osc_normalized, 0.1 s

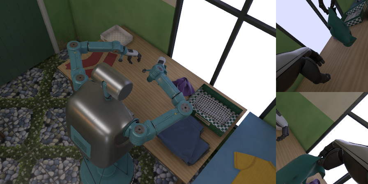R 607 33 254, 39 16 -91, 84 34 42, 0, tips 17 43 122, 21 57 125, 4 56 124. L 581 256 143, 15 -8 -98, -86 47 -17, 39, tips 15 -20 124, 21 -74 125, 4 -74 125. Base. Camera -347 -609 1538, 43 38 -82, 69 -72 3

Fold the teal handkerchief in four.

[-0.022, 0.008, 0.081, 0.010, -0.034, 0.005, 1.00, 0.000, 0.000, 0.000, 0.000, 0.000, 0.000, 0.000, 0.000, 0.000, 0.000, 0.000, 0.000, 0.000, 0.000, 0.000, 0.18, 0.000, 0.000, 0.000, 0.000, 0.000, 0.000, 0.000, 0.000, 0.000, 0.000, 0.000, 0.000]
